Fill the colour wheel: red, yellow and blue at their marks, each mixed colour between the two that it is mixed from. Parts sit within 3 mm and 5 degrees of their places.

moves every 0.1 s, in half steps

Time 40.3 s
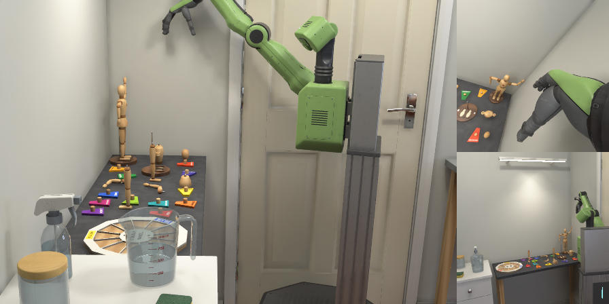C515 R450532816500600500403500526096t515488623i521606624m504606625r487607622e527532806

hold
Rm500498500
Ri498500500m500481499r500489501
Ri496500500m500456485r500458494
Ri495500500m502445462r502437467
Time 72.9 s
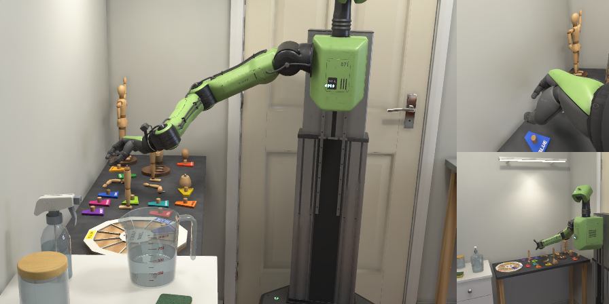C515 R402634706427563474455485588022t515522624i515573625m506544574r490540566e476586760

R515578490490478485500
R511558492492484487500
R505540495496490490500
R503522495
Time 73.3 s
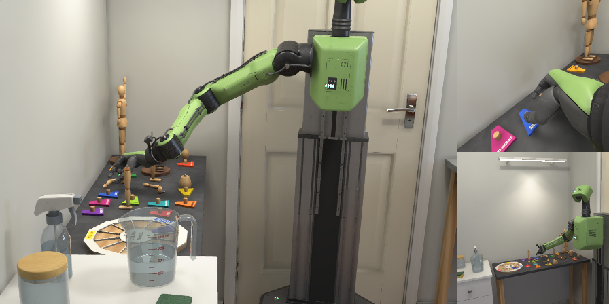C515 R405648705437567461443494582022t515522624i515573625m506544574r490540566e479589762

hold
hold
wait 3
R500500502
hold
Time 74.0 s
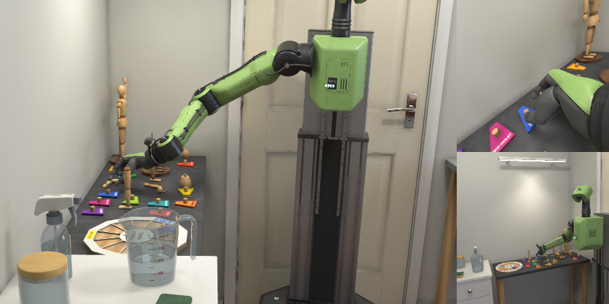C515 R405649704438568461443495582022t515522624i515573625m506544574r490540566e479590762

hold
hold
R493510495498500498500t500505500i500496500
R487522492497500494500
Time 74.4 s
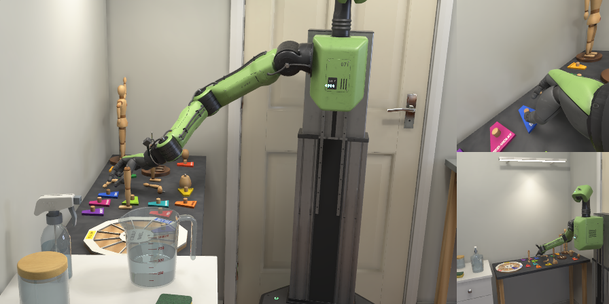C515 R404650704439568461443496582018t515524624i515571625m506544574r490540566e480591762

R484528490499500492500i500495500
R484528490499498492500t500504500i500495500
R489522492499498494500t500504500i500495500
R493514495499500496500t500504500i500495500
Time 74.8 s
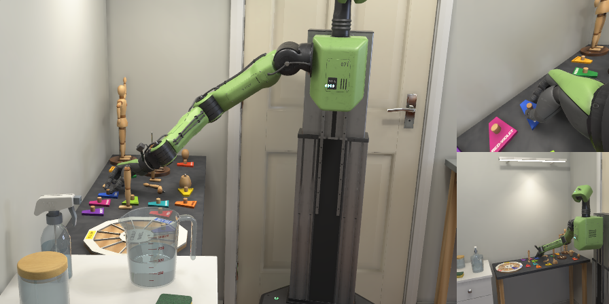C515 R401656702443571459442500581010t515529624i515565625m506544574r490540566e482596757

R497506496t500504500i500495500
Rt500504500i500495500
Rt500504500i500495500
Rt500504500i500495500
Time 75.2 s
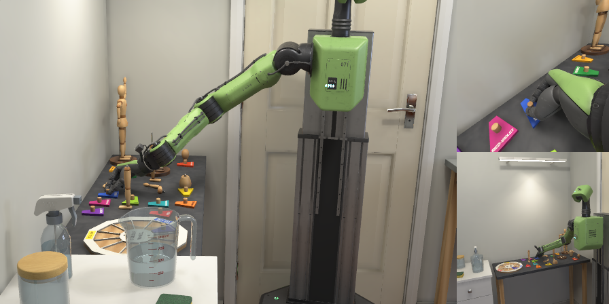C515 R401657702443572460442500582004t515533624i516560626m506544574r490540566e482596756

Rt500501500i500498500
Rt500504498i501495498
R500496500t501509497i502490496m500500497r500500497
R500478500501500504500t501513495i502488495
R502456500502502510500i502489496m500500497r500500497
